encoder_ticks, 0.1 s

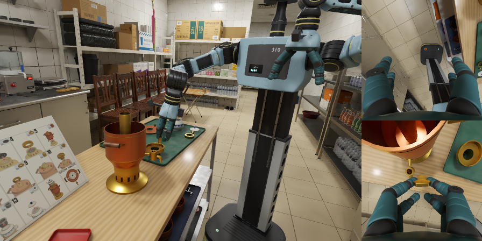R joints 67 25 -74 73 -122 91 9, 575 -167 213, 12 -15 -98, -81 -58 0, 15, tips 19 -15 131, 19 16 131, -19 12 130, -19 -12 130. L joints 124 59 -97 123 -63 99 -25, 361 196 464, 0 0 -100, 0 -100 0, 112, tips 19 66 131, 19 -66 131, -19 -66 131, -19 66 131. Torso joints 850. Base. Camera 1055 381 510, -69 -66 -31, -70 71 5
2813,2337,1205,2879,656,3080,2153,15,19,-15,131,19,16,131,-19,12,130,-19,-12,130,3455,2718,944,3450,1326,3171,1767,112,19,66,131,19,-66,131,-19,-66,131,-19,66,131,850,0,0,2048

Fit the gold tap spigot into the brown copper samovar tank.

2813,2335,1205,2875,656,3079,2151,0,19,-12,130,19,10,129,-19,10,129,-19,-10,129,3455,2718,944,3450,1326,3171,1767,112,19,66,131,19,-66,131,-19,-66,131,-19,66,131,850,0,0,2048
